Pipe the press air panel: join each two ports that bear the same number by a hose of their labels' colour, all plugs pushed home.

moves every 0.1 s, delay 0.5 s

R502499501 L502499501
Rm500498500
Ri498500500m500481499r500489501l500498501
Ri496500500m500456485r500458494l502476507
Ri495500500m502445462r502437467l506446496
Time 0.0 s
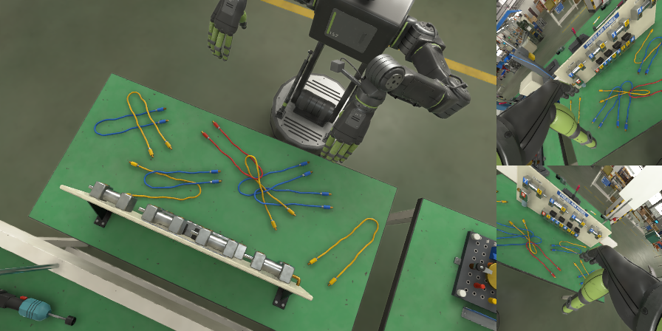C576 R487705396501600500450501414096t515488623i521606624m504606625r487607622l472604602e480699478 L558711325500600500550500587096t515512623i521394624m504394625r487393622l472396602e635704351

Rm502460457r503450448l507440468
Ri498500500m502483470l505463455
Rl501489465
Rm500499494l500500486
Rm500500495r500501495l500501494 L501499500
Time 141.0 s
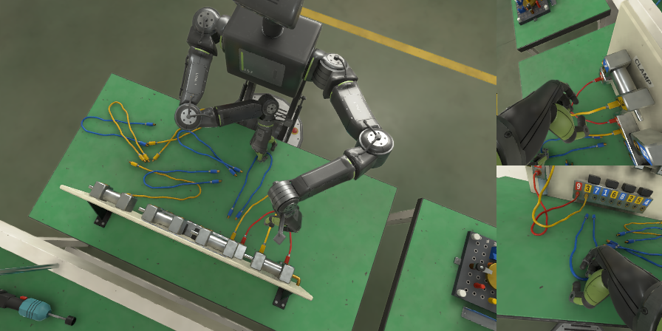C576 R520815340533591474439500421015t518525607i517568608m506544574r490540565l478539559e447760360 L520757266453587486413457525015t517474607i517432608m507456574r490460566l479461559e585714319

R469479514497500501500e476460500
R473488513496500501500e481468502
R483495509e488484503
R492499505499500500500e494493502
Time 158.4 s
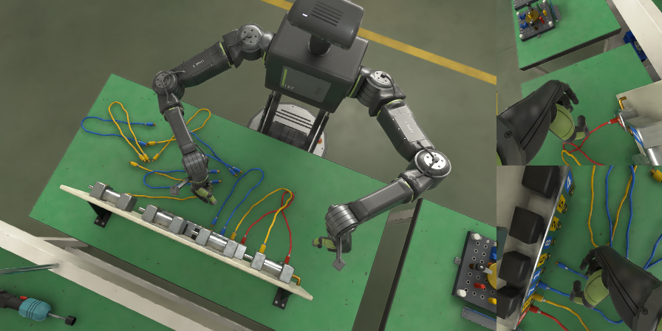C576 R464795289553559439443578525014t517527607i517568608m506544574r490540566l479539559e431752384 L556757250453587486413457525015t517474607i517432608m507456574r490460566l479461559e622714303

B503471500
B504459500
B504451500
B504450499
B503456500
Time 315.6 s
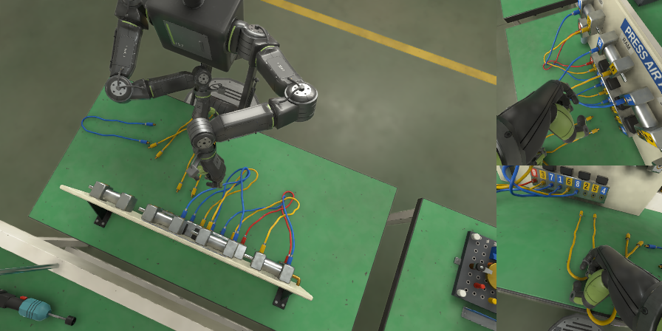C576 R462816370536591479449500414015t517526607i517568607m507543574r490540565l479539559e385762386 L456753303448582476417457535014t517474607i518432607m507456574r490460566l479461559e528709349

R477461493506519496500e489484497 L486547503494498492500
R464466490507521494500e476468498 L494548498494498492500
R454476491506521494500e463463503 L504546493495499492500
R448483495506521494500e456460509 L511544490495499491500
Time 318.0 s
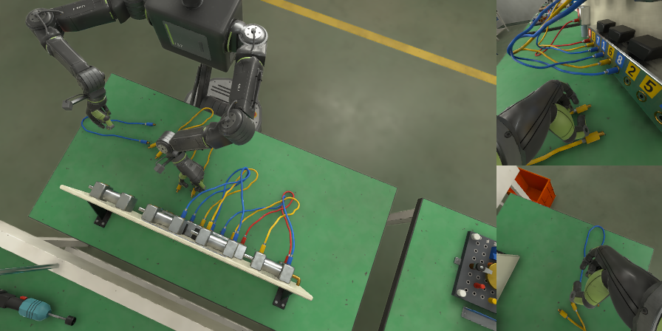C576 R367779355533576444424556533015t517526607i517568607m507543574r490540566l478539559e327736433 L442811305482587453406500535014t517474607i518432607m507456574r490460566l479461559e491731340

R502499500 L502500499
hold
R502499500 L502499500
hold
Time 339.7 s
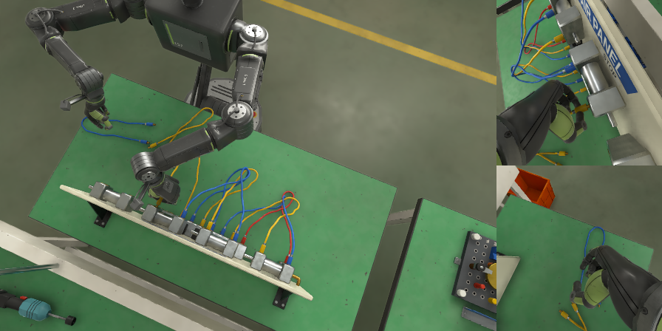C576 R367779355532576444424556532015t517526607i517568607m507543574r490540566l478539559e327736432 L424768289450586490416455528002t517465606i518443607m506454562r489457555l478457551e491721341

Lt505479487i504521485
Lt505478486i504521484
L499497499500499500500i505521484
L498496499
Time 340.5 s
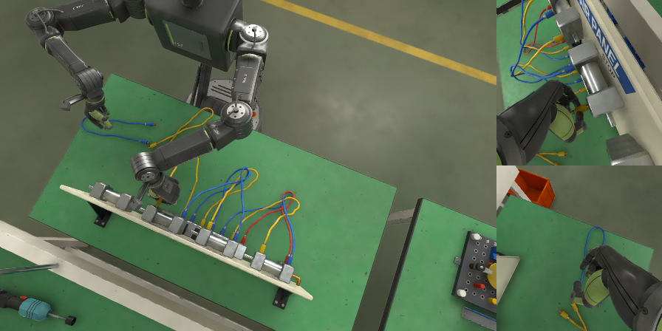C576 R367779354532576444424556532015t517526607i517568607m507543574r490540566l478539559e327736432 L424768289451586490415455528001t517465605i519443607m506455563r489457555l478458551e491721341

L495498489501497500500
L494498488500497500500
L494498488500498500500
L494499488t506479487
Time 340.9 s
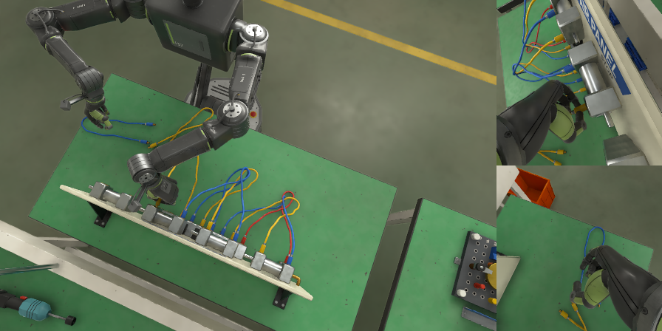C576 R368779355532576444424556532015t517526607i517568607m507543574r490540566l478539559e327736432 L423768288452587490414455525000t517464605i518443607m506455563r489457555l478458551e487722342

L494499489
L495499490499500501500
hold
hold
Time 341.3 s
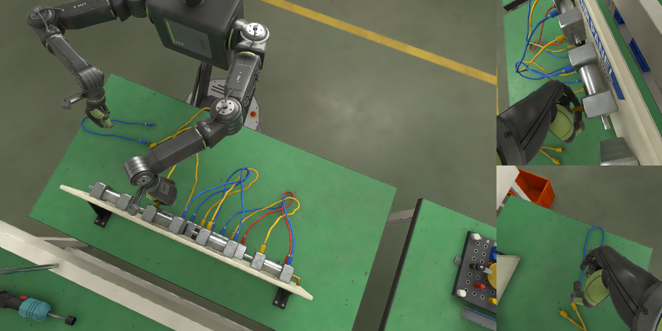C576 R368779355532576444424556532015t517526607i517568607m507543574r490540566l478539559e328736432 L423768287453588489412456520000t514463604i518442608m506455563r489457555l478458551e482722343

hold
L497498498498504501500
L500498502497507502500
L501498504498506502500
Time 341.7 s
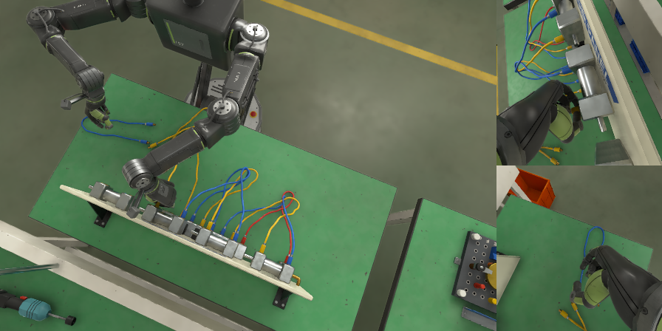C576 R368779355532576444424556532015t517526607i517568607m507543574r490540566l478539559e328736432 L422768285453588489412456519000t512463604i518441608m506455563r489457555l478458551e481722343

L501498505498504501500
L500498504499503500500
hold
hold
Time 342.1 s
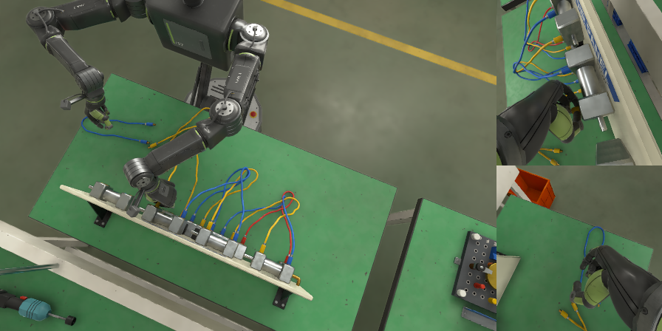C576 R367779354532576444424556532015t517526607i517568607m507543574r490540566l478539559e327736432 L423768286452587489414455524000t513463605i518442608m506455563r489457555l478458551e485722342

hold
R493499506 L500498502t504484491i504518489
R483499511 L500499500t501494497i501507497
R470499519 Lt500501500i500499500
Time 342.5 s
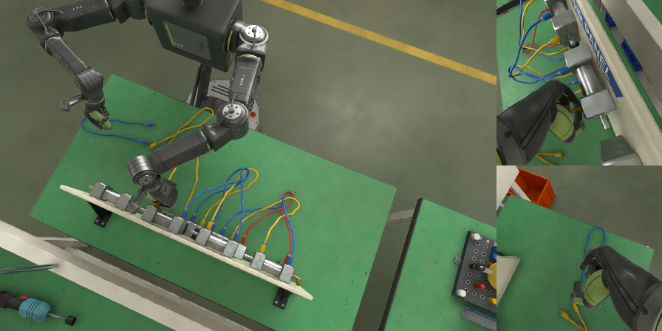C576 R367779354532576444424556532015t517526607i517568607m507543574r490540566l478539559e327736432 L423768286451586490415455528000t515463605i518442608m506455563r489457555l478458551e488721342

R462499523 L501499501t501503500i500497500
R468499520 L503495503t501505501i500496499
R481499512 L507490507499500500500t501510501i499491499m500501505r500502504l500502504
R493499505 L510480516497503498500t501507501i498491499m500502507r500501503l500501503
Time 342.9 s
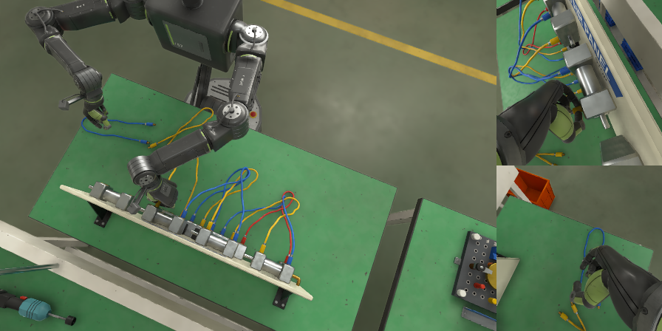C576 R364779356532576444424556532015t517526607i517568607m507543574r490540566l478539559e326736436 L423768286451586490415455528000t515464605i518442608m506455563r489457555l478458551e488721342

L511475526496507497500i499495500m500502507r500502507l501502506
R502498501 L501480537495510496500t501500500i500500501m500500506r500501504l501500503
R501498501 L489492546494511495500t501500500i500502500m500499504l500500503e504486504
L480504548493511495500m500499503r500500502l500500502e495490504
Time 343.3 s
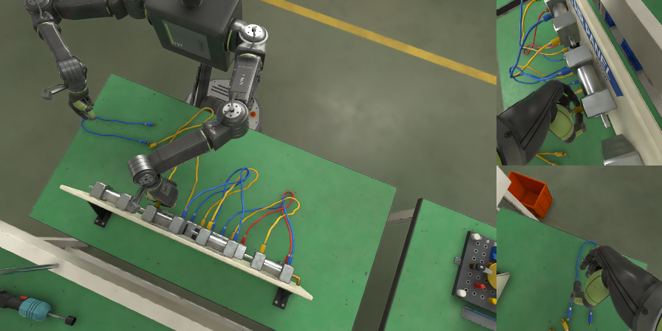C576 R350779364533576444424556532015t517526607i517568607m507543574r490540566l478539559e323737450 L423766287451586489415455529009t515470606i518436608m506456564r489458556l478459551e490720342

L477512546493511496500
L478519544493512497500r500500502
L480523543493512497500r500500502l501500501
L482526541493511497500
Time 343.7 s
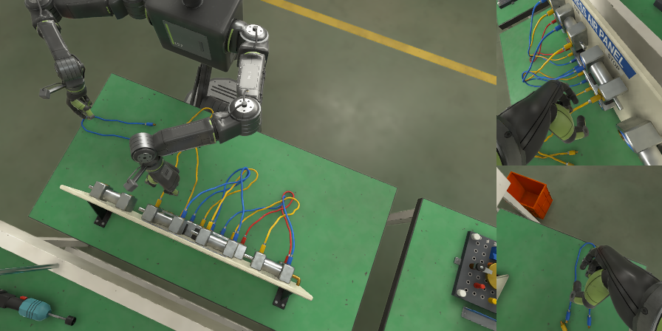C576 R350779365532576444424556532015t517526607i517568607m507543574r490540566l478539559e323737451 L424759302454588488418463543014t516474606i517432608m506457573r490459562l478460557e496714343

L483528540493511497500
L484529538493511498500r500500501l500501501
L486529535493510498500
L489531532493510498500
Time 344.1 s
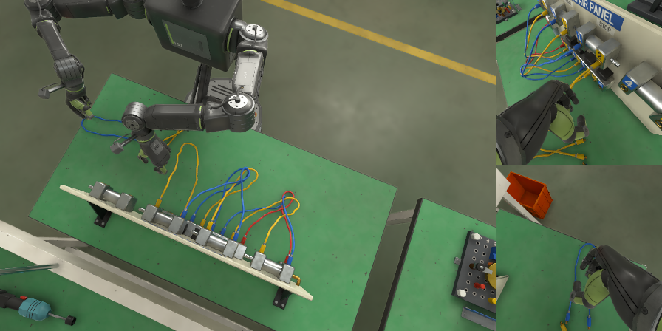C576 R350779365532576444424556532015t517526607i517568607m507543574r490540566l478539559e323737451 L414767321457589486425474560014t517474606i517432607m506456574r490460565l478460558e491713344

L490532529493510499500
L492536527493510499500
L493540524493510499500
L495542519493510499500
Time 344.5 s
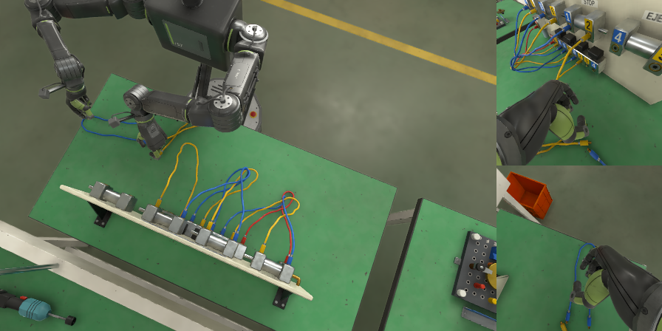C576 R350779365532576444424556532015t517526607i517568607m507543574r490540566l478539559e323737451 L406780338458589483435484574014t517474606i517432607m506456574r490460566l478461560e480716345

L497541513493509500500e484535503
L500532507495506500500e494539499
L502521503498503500500e502532496
L501509501e503516497
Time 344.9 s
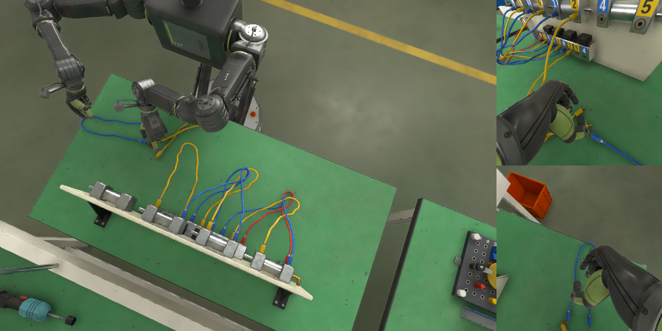C576 R350779365532576444424556532015t517526607i517568607m507543574r490540566l478539559e323737450 L402796349457588479447494584014t517474606i517432607m506456574r490460566l478461560e469724347

hold
hold
hold
L504502499503499494500
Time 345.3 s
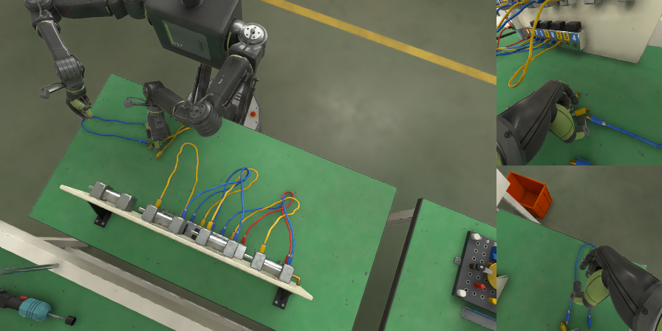C576 R350779364532576444424556532015t517526607i517568607m507543574r490540566l478539559e323737450 L400810353455587477455500589014t517474606i517432607m506456574r490460566l478461560e466738347

L505507497506499489500
L504511497504499492500e499512501
L502514500501500497500e502523500
L501511503e502520500
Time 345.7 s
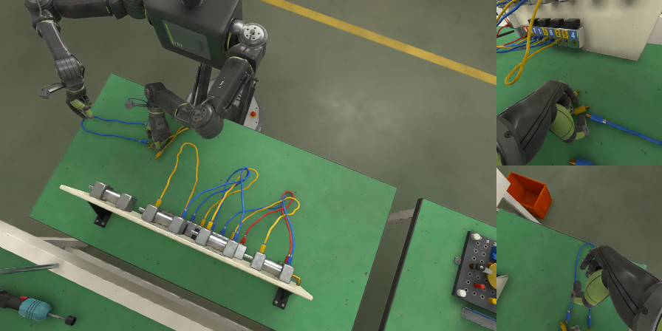C576 R350779365532576444424556532015t517526607i517568607m507543574r490540566l478539559e323737450 L400811353455587478455500589014t517474606i517432607m506456574r490460566l478461560e466739347

L500505504e500513501
L500502503e498508502
Le499504501
hold
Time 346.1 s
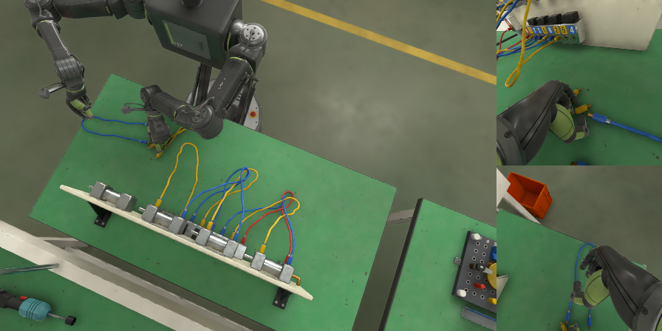C576 R350779364532576444424556532015t517526607i517568607m507543574r490540566l478539559e323737450 L402816352465592482454500589014t517474606i517432607m506456574r490460566l478461560e466744347

Lt500502502i500500501
Lt500497502i500504501
L501501500t500497501
L502501499i501505500
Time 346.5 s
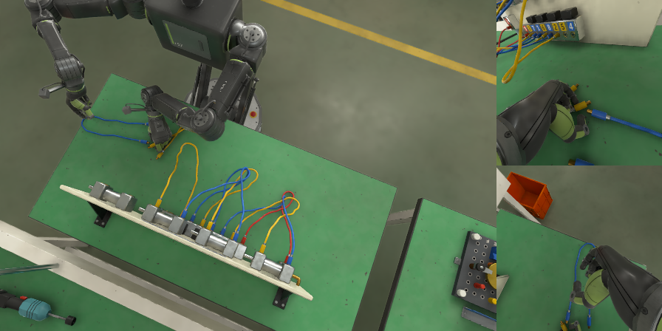C576 R350779365532576444424556532015t517526607i517568607m507543574r490540566l478539559e323737450 L401817353465592482454501589013t517472605i517432607m506456574r490460566l478461560e466747348

L502501498t500497500i501505500
Li501505500
Li500505500
Lt499503500i500505500
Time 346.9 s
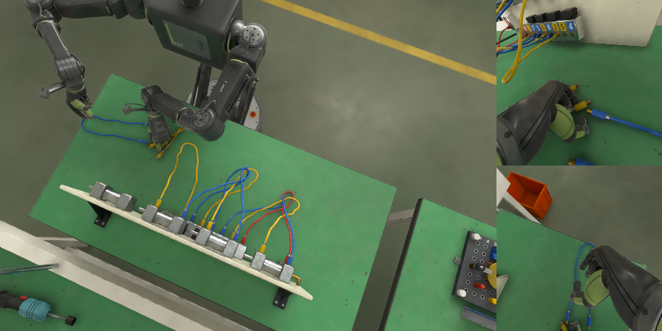C576 R350779365532576444424556532015t517526607i517568607m507543574r490540566l478539559e323738450 L401817353465592482454500589010t518471606i517435608m506456574r490460566l478461560e467747348

Lt500498499i501503498
Lt501488494i502511493m500500498r500500498l501499498
Lt502478489i504517488m500500497r500500497
Lt502478488i504519487m500500497l501499497
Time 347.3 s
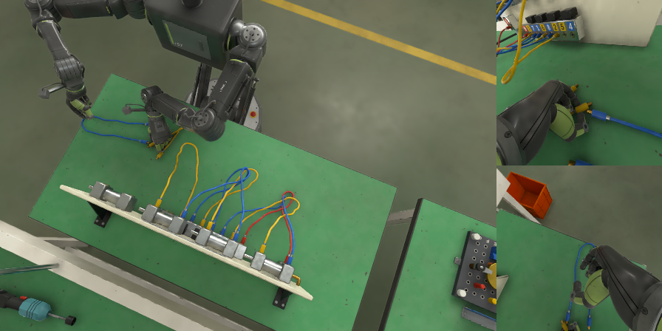C576 R350779365532576444424556532015t517526607i517568607m507543574r490540566l478539559e323738450 L401817353465592482454500589004t518468606i518441608m506456574r490460566l478461560e467747347

Lt501483492i503516491m500500497r500500497
Lt502485493i503515492m500500497r500500497l501500498
L501494500t502483490i503517489m500500497l500500498
L501487499500499500500t503480488i504519487m500500497r500500497l500500498
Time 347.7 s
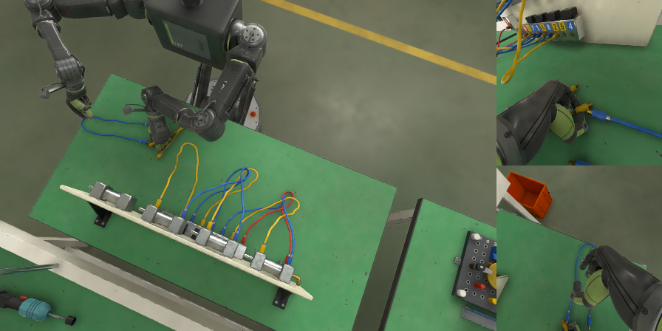C576 R350779365532576444424556532015t517526607i517568607m507543574r490540566l478539559e323738450 L401817353465592482454500589001t518466604i519443606m506456572r490460564l479461558e467747347

L501473495503494500500t502481489m500500497l500500498
L501463489506489501500t502485492i503516490m500500497r500499497l500499498
L502468474508486501500t501490495i502512494m500500497r500499497l500499498
L503481459507485501500t501491496i502510495m500500497l500499498
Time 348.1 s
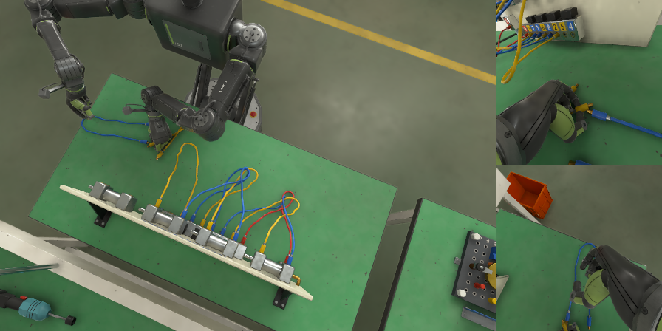C576 R350779365532576444424556532015t517526607i517568607m507543574r490540566l478539559e323738450 L402817353466592482454500589000t518465605i519443607m506456568r490460561l479460555e467747347

L507492452504484501500t501490495i502512494m500499498r500499498l500499498
L513497451500483500500t501491496i502511494
L519499454494484499500r500498499
L524500458490485496500
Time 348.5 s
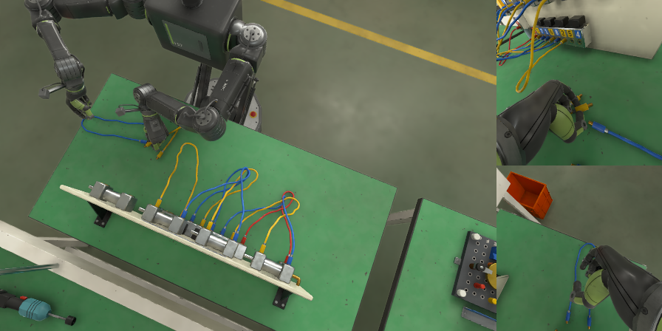C576 R350779365532576444424556532015t517526607i517568607m507543574r490540566l478539559e323737450 L402804347467593484442494581001t518465605i518443607m506456565r490459558l478459553e470741346

L529499462486485493500
L532498465483485491500
L535498470482486489500t501488494i503513492
L538498475483488489500t501489494i503512492
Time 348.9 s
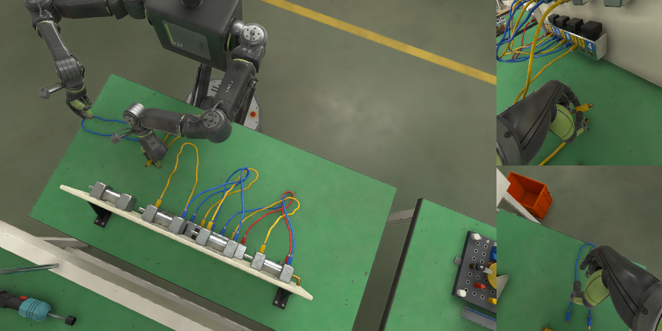C576 R350779364532576444424556532015t517526607i517568607m507543574r490540566l478539559e323737450 L407803325472593477424493565001t518465605i518443608m506455563r490458556l478458551e474740344

L538500477489493493500t501491495i502511493
L534502477496497498500
L522504481
L508505487t501491496
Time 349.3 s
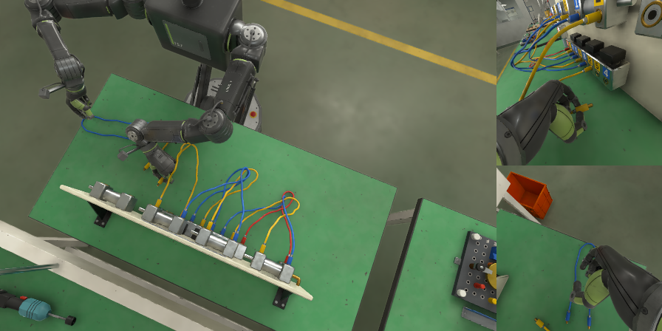C576 R350779365532576444424556532015t517526607i517568607m507543574r490540566l478539559e323737451 L421802309492587452413517546001t518465605i518443608m506455563r490457556l478458551e474740344

L500503493
L499500497
L500499499
hold
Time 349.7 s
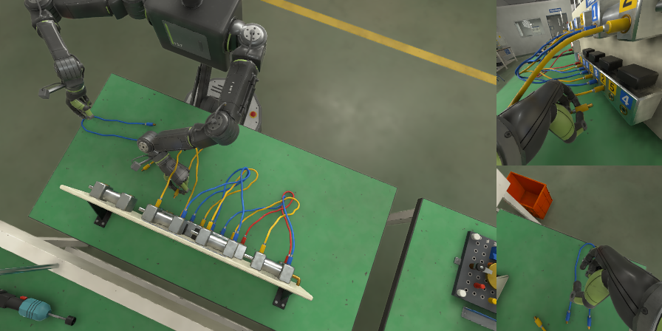C576 R350779364532576444424556532015t517526607i517568607m507543574r490540566l478539559e323737451 L434803298500583444411526537001t518465605i518443608m506455563r490457556l478458551e480741342

L501499500
hold
hold
hold
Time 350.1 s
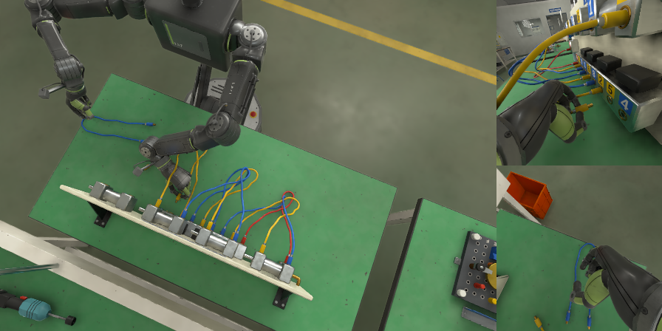C576 R350779365532576444424556532015t517526607i517568607m507543574r490540566l478539559e323738451 L434804296500583444411526538001t518465605i518443608m506455563r490457556l478458551e480741342

L499500494
L496501488500499500500
L495501485
L495500485500499500500
L496499488
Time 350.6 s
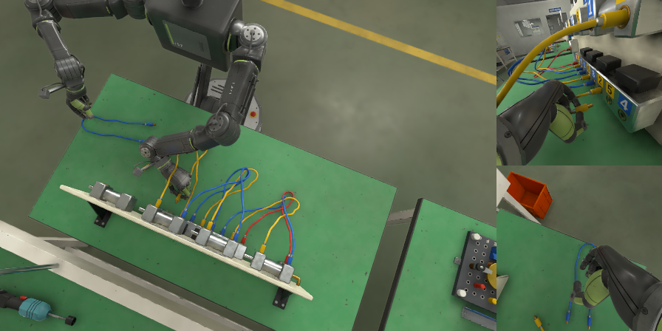C576 R350779365532576444424556532015t517526607i517568607m507543574r490540566l478539559e323737451 L434804296500583444411526538001t518465605i518443608m506455563r490457556l478458551e479741342

L497499490
L497499492
L498498493
L500498496
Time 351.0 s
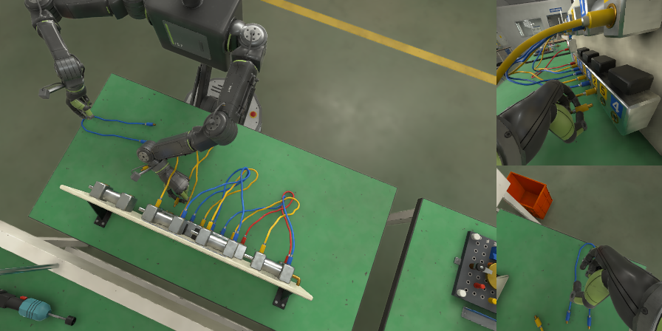C576 R350779365532576444424556532015t517526607i517568607m507543574r490540566l478539559e323737451 L432805291501583444411526537001t518465605i518443608m506455563r490457556l478458551e476743343

Lt502488494i503513492
L500499498t502486493i503515490
Lt503484491i504517488
Lt503482490i504519487
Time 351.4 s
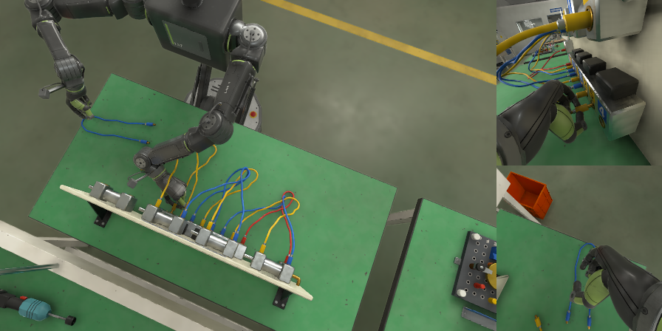C576 R350779365532576444424556532015t517526607i517568607m507543574r490540566l478539559e323737451 L430805286502583444411526536001t517465605i518443608m506455563r490457556l478458551e473744344

Lt504480488i505521485
Lt504479487i505521484
L498496496499499501500
L496494494499498501500
